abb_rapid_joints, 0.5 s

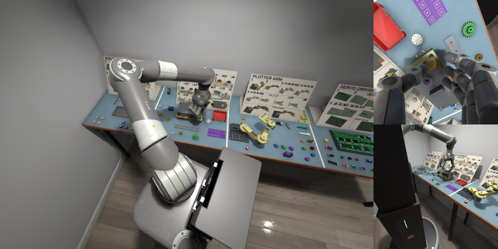R joints 27 66 -73 109 47 83 141, 159 -497 134, 1 4 -100, 40 92 4, 31, tips 0 -28 176, 30 25 178, 0 26 178, -30 26 178. Torso joints 867. Base. Head -64 56. Camera -29 91 875, 25 -50 -83, -90 -44 0
MoveAbsJ [27.4,66.3,-73.4,109.3,46.8,82.8,140.6], vmax, fine, tool0;
g_MoveTo 31.2;
Set_thumb [0.0,-28.2,176.1];
Set_index [30.3,25.3,177.8];
Set_middle [0.0,26.3,178.5];
Set_ring [-30.3,25.9,178.4];
Set_torso [867.2];
Set_base [0.0,0.0,0.0];
Set_head [-64.0,55.9];

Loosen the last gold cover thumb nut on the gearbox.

MoveAbsJ [29.5,69.0,-72.5,108.0,50.1,82.9,144.2], vmax, fine, tool0;
g_MoveTo 19.3;
Set_thumb [0.0,-22.7,176.1];
Set_index [30.3,20.7,178.4];
Set_middle [0.0,20.8,178.5];
Set_ring [-30.3,20.4,178.4];
Set_base [0.1,-0.1,0.0];
